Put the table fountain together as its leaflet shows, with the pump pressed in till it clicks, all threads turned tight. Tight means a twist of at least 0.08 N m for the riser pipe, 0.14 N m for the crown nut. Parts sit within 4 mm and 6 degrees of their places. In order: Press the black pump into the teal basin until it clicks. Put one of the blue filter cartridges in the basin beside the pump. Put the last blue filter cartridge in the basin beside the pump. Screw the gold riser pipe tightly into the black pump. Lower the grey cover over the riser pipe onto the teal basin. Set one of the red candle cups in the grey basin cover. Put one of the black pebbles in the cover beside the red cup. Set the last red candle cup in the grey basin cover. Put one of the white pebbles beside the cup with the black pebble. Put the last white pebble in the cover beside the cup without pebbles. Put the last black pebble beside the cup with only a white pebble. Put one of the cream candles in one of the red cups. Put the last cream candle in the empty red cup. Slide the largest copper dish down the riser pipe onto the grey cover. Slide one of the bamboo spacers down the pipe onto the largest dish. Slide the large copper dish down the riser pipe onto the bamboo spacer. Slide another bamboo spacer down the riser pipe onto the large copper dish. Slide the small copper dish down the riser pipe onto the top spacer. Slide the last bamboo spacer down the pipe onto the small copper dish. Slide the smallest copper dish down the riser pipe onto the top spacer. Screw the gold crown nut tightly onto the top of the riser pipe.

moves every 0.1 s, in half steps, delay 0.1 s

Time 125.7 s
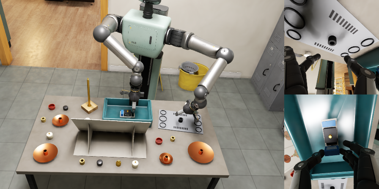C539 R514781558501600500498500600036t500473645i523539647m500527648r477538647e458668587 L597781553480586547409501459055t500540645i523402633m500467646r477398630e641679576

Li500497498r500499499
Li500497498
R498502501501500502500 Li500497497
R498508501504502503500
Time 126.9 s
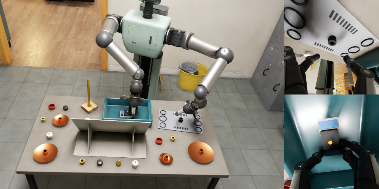C539 R514792558498600503499497600036t500473645i523539647m500527648r477538647e462676585 L597781553480586546409501459063t500541645i523400631m500460647r477398629e641679576

hold
Ri500502499m500495499r500502499
R499500503t500502500i500501500m500498500r500501500
Rt500499500i500499500m500501500r500499500
Ri500500501r500500501
Rt500499500i500501500m500501500r500501500
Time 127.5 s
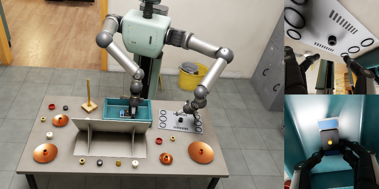C539 R514792558498600503499497600038t500472645i523539647m500528648r477539647e462676585 L597781553480586547409501459063t500541645i523400631m500460647r477398629e641679576

Rt500499500i500502500m500501500r500502500
Rt500498500i500503500m500502500r500503500
R498500501t500493500i500506500m500506500r500506500
Rt500487500i500508500m500512499r500508500
R498496501t500485500i500509499m500513499r500509499
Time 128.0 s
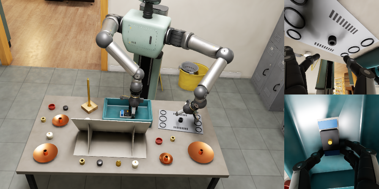C539 R514792558498600503499497600050t500467645i523545647m500534648r477545647e462676585 L597781553480586547409501459063t500541645i523400631m500460647r477398629e641679576

R499482503t500489500i500506499m500509499r500506499
R497466504i500502500r500502500
R483448506i500499500r500499500e478456510
R462434509i500498500r500498500e459444517
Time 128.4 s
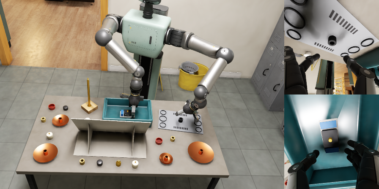C539 R512785558498600502499498600069t500456645i523550647m500543647r477550647e460670587 L597781553480586547409501459063t500541645i523400631m500460647r477398629e641679576

R433424512i500497500r500497500e430438526
R415426516499498498500i500497500r500497500e417436535
R440454513i500497500r500497500e446458526
R477484507i500497500r500497500e483486510
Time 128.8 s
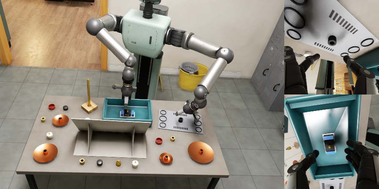C539 R498771560499600501498499600069t500456645i523547647m500543647r477547647e446658593 L597781553480586547409501459063t500541645i523400631m500460647r477398629e641679576

Ri500497500r500497500e502502499
Ri500497500r500497500
Rt500499500i500498500r500498500
Rt500495501i500508501m500505501r500508501
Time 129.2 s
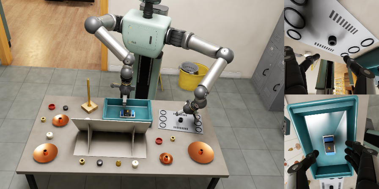C539 R498771560499600502498498600070t500456645i523544647m500543647r477544647e445658593 L597781553480586547409501458063t500541645i523400631m500460647r477398629e641679576

Rt500488503i500523499m500515502r500525499
Rt500475501i500543492m500524501r500542493
Rt500476500i500547484m500525499r500547484
Rt500480498i500530488m500517498r500529488
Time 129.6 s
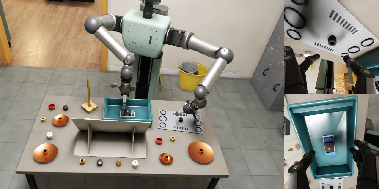C539 R498771560499600502498498600113t500436647i523584641m500566648r477584642e446658593 L597781553480586547409501459063t500541645i523400631m500460647r477398629e641679576

Ri500515491r500515491
Rt500494498i500508493r500508493
hold
R496498502t500500499m500499500
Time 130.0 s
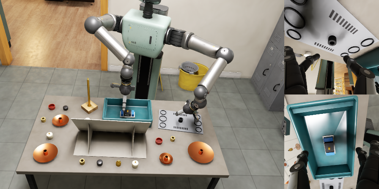C539 R498771560499600502498498600126t500425645i523600631m500574647r477599632e446658593 L597781553480586547409501459063t500541645i523400631m500460647r477398629e641679576

R482486504t500504500m500495500
R462468509t500508500m500492500
R436448515t500510500m500490500
R413434517500498500500t500511499m500490499
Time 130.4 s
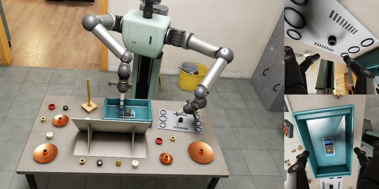C539 R491764562499600502498498600115t500432645i523602629m500565647r477598633e438653597 L597781553480586547409501459063t500541645i523400631m500460647r477398629e641679576

R400428518t500509499m500490499
R398428519500498500500t500507500m500490500e426452572
R398426517499498498500t500506500m500490500e433454578
R398426519t500506500m500489500
